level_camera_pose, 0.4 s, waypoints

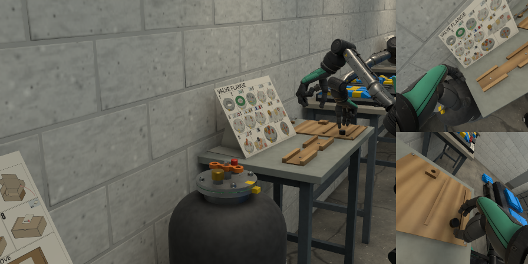R 631 520 2022, 0 100 0, 68 0 73, 42, tips 15 19 124, 24 76 126, 6 75 125, -10 40 66, -21 40 60. L 395 336 1608, 1 100 0, 80 -1 -60, 44, tips 15 -17 125, 24 -76 125, 6 -77 125, -10 -40 66, -22 -39 60. Base. Camera 567, -1 26 97, 100 3 0
R658630755500600500568500573042t500500500i500500500m500500500r500500500l500500500 L599584652501600500580499440044t500500500i500500500m500500500r500500500l500500500 B500500500

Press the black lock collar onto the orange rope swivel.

R658636756500600500568500573042 Ll500500499
